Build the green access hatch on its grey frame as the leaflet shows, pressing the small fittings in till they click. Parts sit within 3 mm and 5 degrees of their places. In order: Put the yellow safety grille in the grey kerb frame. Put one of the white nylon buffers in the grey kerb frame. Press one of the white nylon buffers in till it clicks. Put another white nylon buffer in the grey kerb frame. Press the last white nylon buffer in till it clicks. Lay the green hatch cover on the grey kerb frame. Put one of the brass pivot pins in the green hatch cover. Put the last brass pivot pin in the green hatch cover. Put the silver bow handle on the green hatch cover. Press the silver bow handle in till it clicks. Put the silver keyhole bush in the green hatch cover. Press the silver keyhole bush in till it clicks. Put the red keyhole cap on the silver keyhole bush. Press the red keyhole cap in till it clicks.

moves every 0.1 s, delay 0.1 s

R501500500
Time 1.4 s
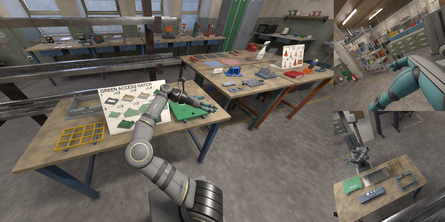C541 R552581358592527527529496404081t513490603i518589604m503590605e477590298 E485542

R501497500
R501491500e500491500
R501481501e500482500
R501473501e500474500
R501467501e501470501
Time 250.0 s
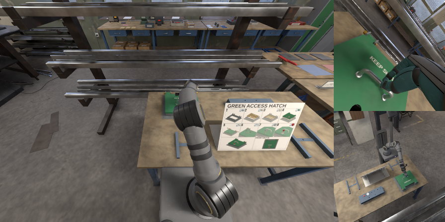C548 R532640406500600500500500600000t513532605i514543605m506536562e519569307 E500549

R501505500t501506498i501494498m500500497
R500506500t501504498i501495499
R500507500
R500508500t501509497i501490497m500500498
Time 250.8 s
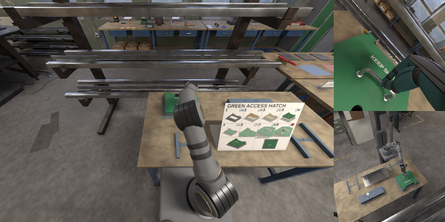C548 R532642406500600501500499600000t512535604i514541605m506536557e519569308 E500549

R500513499t504522489i505478488
R501509499t503517493i503483492m500501499
R501503499t502512496i502488495
R501499499t502507498i501493497m500500502
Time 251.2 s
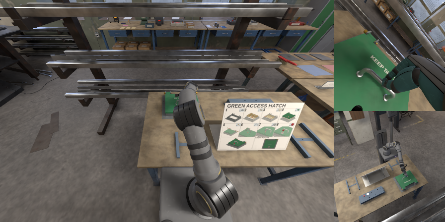C548 R532642407500600502500498600000t512535604i514541605m506537555e519569308 E500549

R500495499m500500503
R500494499t502509497i500491496
Rt502510497i502489496
Rt502511496i502489496
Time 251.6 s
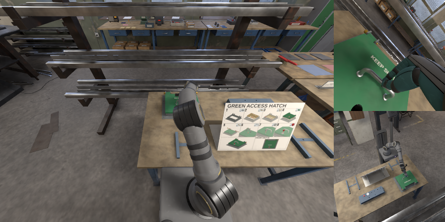C548 R532641406500600500500500600000t512535604i514542605m506537557e519569307 E500549

Rt502512496i502487495
Ri501488495
Rt503510497i501491497
Rt502505499i500498499m500500501
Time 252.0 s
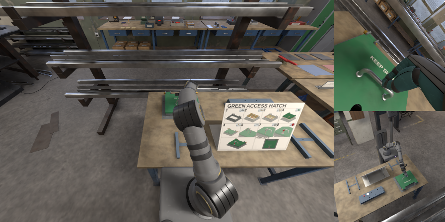C548 R532640406500600500500500600000t510534605i514540605m506537558e519569307 E500549

Rt503504499i500501500
Rt502497500i499506501m500499503
Rt502491500i499511500m499500504
Rt502489500i499512500
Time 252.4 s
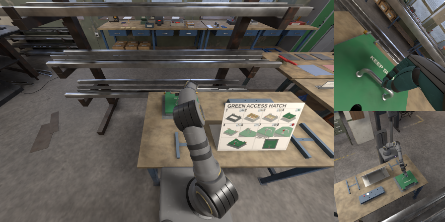C548 R532640406500600500500500600000t511534605i514545606m506537560e519569307 E500549

Rt501491500
Rm500500501
hold
hold
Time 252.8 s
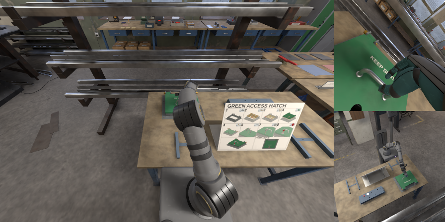C548 R532640406500600500500500600010t513524605i513555605m505537563e519569307 E500549

R501501500
R501503500
R501506500
R500508500
R500509500
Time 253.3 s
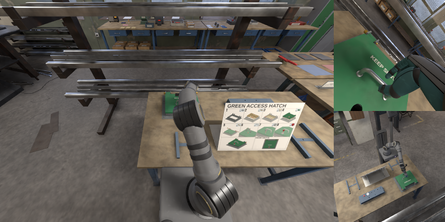C548 R532641406500600500500500600010t513523605i513556605m505537563e519569307 E500549

R501508500
R501506500
hold
hold
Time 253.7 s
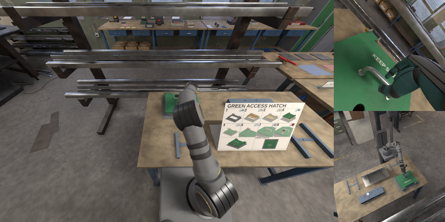C548 R532644406500600500500500600010t513523605i513556605m505537563e519570308 E500549

hold
Rt500501500i500499500
Rt500506500i500495500
hold
Ri500495500
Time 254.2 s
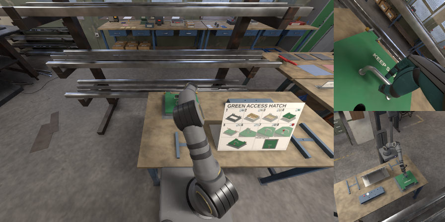C548 R532644406500600500500500600007t513526605i513553606m505537563e519570308 E500549

Rt500505500i501494500
Rt500505500i501494500
Rt500505500
Rt500504498i500495498m500500499
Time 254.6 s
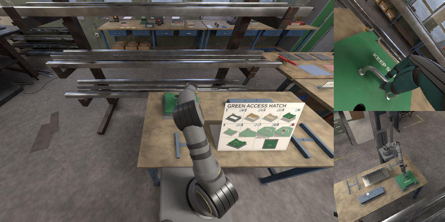C548 R532644406500600500500500600000t513530605i514549606m505537563e519570308 E500549

Rt500509496i501490496m500500497
Rt501514494i502486494
Rm500500497
Ri502486494m500500497
R501498500
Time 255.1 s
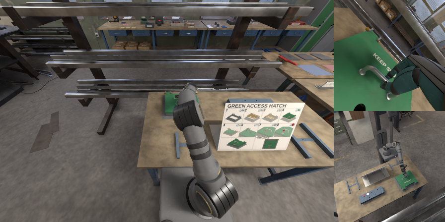C548 R532645405500600500500500600000t513531604i513548605m505537559e519570308 E500549

R501497500m500500497
R501496500
R501495500
R501495500m500500498
R501495500
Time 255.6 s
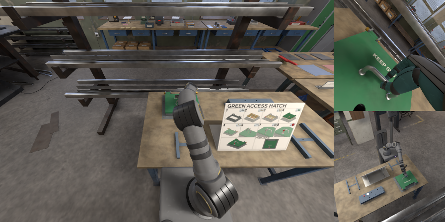C548 R532644405500600500500500600000t513531604i513548605m505537556e519570308 E500549

hold
Rm500500498
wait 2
Rt501510497i502491497
Rt500503499i500497499
Rt500499500i500501500m500500501
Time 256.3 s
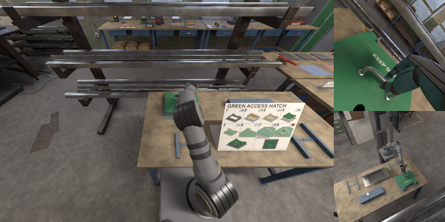C549 R532644406500600500500500600000t513530605i513548605m505537554e519570308 E500549

Rt500499500i500501500
R500500499t500499500i500502500
Rt500498500i500503500
Rt500494500i499507500m500500501
Rt500492500i499509500m500499504
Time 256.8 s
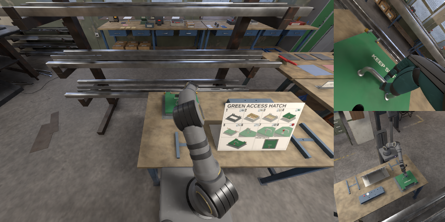C548 R532643406500600500500500600003t513528605i513550606m505537555e519570308 E500549

Rm500500504
R501500500i500504500
Rm500501503
Rm500500502
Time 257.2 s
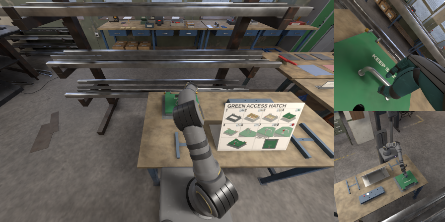C548 R532644406500600500500500600015t513521605i513559606m505537558e519570308 E500549

Rm500500502
R501500500m500500502
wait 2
R501494500t500497500i500502500m500500501
R501488500t500492500i500508500
R500479500t500490500i500509500
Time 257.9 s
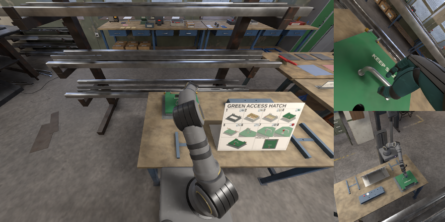C548 R532643406500600500500500600016t513520605i513559606m505537562e519570308 E500549

R500470500
R500457500
R501446500i500502500
R501445500
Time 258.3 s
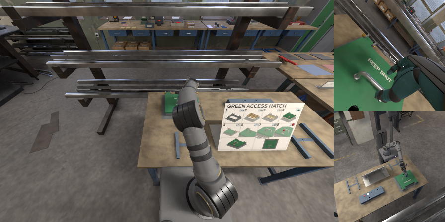C548 R532635406500600500500500600029t513511605i513568606m505537562e519568306 E500549

R502452499
R501469499
R501484500
hold
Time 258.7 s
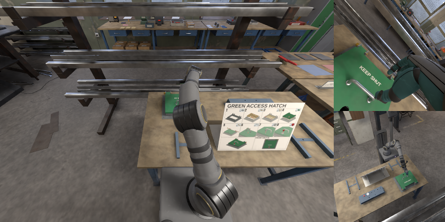C548 R532619406500600500500500600030t513510605i513569606m505537562e519565303 E500549

hold
hold
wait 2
R499499501501500500500
R497497503502499501500e496502499
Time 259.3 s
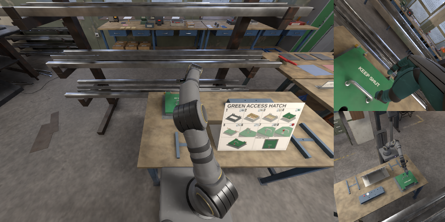C548 R532617406500600500500500600030t513510605i513569606m505537562e519565303 E500549

R494494505504499501500e495502499
R491492508507498502500e494501498
R488489510510498503500e493500496
R487486512512498503500e491500495
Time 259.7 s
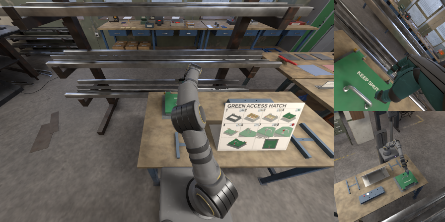C548 R530615408499600505498494600030t513510605i513569606m505537562e518565303 E500549

R486482514514498504500e490501494
R485477515517499504500e489501493
R485472517520500504500e488501492
R488467517522501503500e487500491
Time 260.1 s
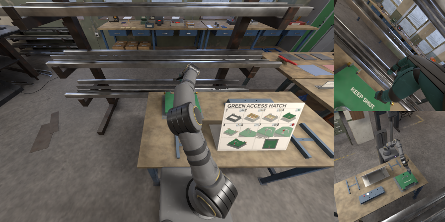C548 R525609413494597522497478597030t513510605i513569606m505537562e515566301 E500549

R493461518524503501500e487500491
R501457518526506499500e489500491
R514455518528509495500e492500493
R534456518527514490500
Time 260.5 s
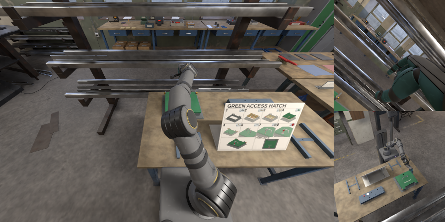C548 R523596420495588548500452588030t513510605i513569606m505537562e511566299 E500549

R556463516523519484500e504501504
R576475513515523478500e512501511
R591487508507526473500e519501516
R602497501498529471500e526501519
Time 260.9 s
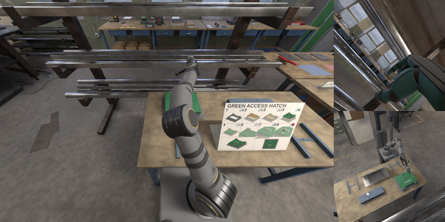C548 R542584425522572566506432573030t513510605i513569606m505537562e511566299 E500549

R609504491490530471500e531501520
R612512480482531473500e535501519
R610519469474531476500e538501517
R603526460467529481500e541502515
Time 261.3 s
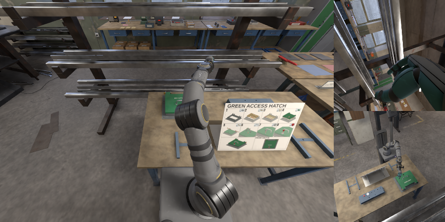C548 R578586422564564543510438578030t513510605i513569606m505537562e521566305 E500549

R587538457461525488500
R560553463457516497500
R524564480460506506500e541512514
R489567498468497513500e535515514
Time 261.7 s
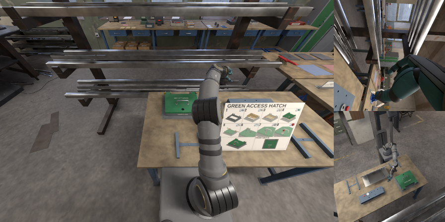C548 R605599407577563496526474593030t513510605i513569606m505537562e534567310 E500549

R464564511478492519500e530517513
R451556517485489522500e526518512
R447546517490489524500e524517510
R448534516493489526500e524517508
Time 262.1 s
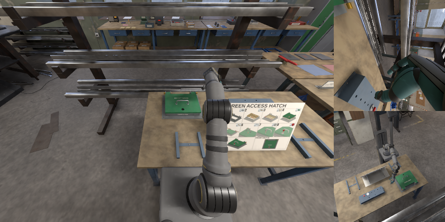C548 R594621410564575484520504598030t513510605i513569606m505537562e545573315 E500549

R452523513495490527500e524516506
R459512510497491527500e524515504
R466501507499492527500e525514502
R473491505501493527500e525512500
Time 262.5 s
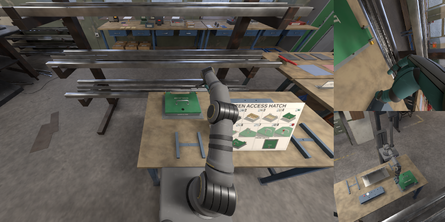C548 R578629414542590484506514599030t513510605i513569606m505537562e552578317 E500549

R482483503503494527500e524511499
R490478501504495527500e524510497
R500475498505497526500e525509496
R510473496506499526500e526509494
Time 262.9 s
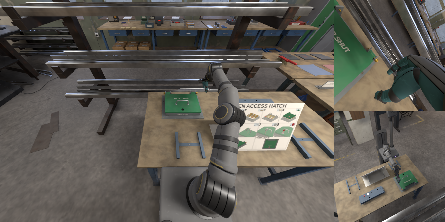C548 R571624415514598489495512599030t513510605i513569606m505537562e560582317 E500549

R521474492506502526500e528510492
R532476488506505526500e530510489
R542479483505508527500e533510486
R549482479505510527500e534510483
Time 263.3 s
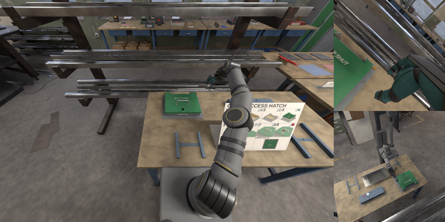C548 R577616413484599496496503600030t513510605i513569606m505537562e569585314 E500549

R551486477504511525500e533510481
R549488477504511522500e530509481
R543490478503510519500e525508482
R537492480503509516500e521506484
